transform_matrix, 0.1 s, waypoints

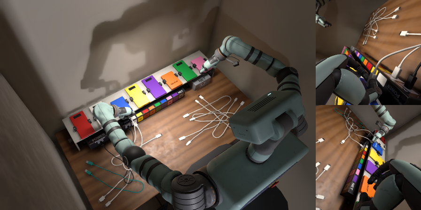R 497 -267 1044, 9 -2 -100, 26 97 1, 11, tips 14 22 90, 14 56 91, 5 37 63. L 580 164 896, 19 -21 -96, 24 96 -16, 0, tips 22 -32 88, 15 -49 92, 6 -38 52. Base. Camera -61 446 2074, 44 -32 -84, -56 -83 2
right matrix: -0.963 0.255 0.087 0.497 0.255 0.967 -0.017 -0.267 -0.088 0.005 -0.996 1.044; gripper: 0.011; thumb: 0.014 0.022 0.090; index: 0.014 0.056 0.091; middle: 0.005 0.037 0.063
left matrix: -0.951 0.241 0.194 0.580 0.200 0.958 -0.206 0.164 -0.236 -0.157 -0.959 0.896; gripper: 0.000; thumb: 0.022 -0.032 0.088; index: 0.015 -0.049 0.092; middle: 0.006 -0.038 0.052
base: 0.000 0.000 0.000

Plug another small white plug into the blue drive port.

right matrix: -0.963 0.255 0.085 0.498 0.255 0.967 -0.017 -0.267 -0.086 0.005 -0.996 1.043
left matrix: -0.940 0.293 0.176 0.584 0.254 0.943 -0.215 0.166 -0.229 -0.157 -0.960 0.896; thumb: 0.018 -0.050 0.077; index: 0.020 -0.027 0.075; middle: 0.006 -0.037 0.053
base: 0.001 0.000 0.000
